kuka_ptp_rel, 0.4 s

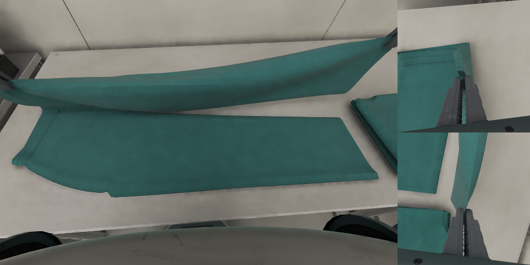R joints 139 75 -114 109 -78 96 -59, 514 -488 255, 24 1 -97, 97 3 24, 3. L joints 137 79 -120 120 96 -89 131, 494 468 181, 24 0 -97, 97 3 24, 7. Torso joints 581. Base. Head -3 57. Camera 123 -4 493, 54 -3 -84, -5 -100 0

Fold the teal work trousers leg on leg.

R: PTP_REL {A1 -2.77, A2 -3.15, A3 0.29, A4 -4.74, A5 -0.23, A6 -2.21, A7 -1.98}
R: GRIP(0.8)
L: PTP_REL {A1 -2.73, A2 -3.51, A3 0.30, A4 -4.49, A5 0.07, A6 2.50, A7 -1.40}
L: GRIP(7.7)
SET_base({forward -29.0, left 0.0, turn_left 0.00})
